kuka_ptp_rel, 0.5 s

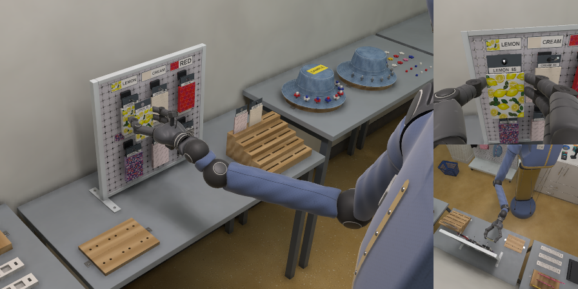R joints 11 28 -10 98 33 -28 113, 930 -564 1134, 89 -46 -1, -45 -88 -12, 73, tips 0 -49 177, 15 45 178, -15 49 178. Torso joints 915. Base. Camera 221 834 2076, 26 -79 -56, -94 -34 5

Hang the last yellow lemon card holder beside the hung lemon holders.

PTP_REL {A1 0.82, A2 -0.14, A3 0.01, A4 -1.40, A5 -0.47, A6 0.93, A7 0.36}
GRIP(58.4)
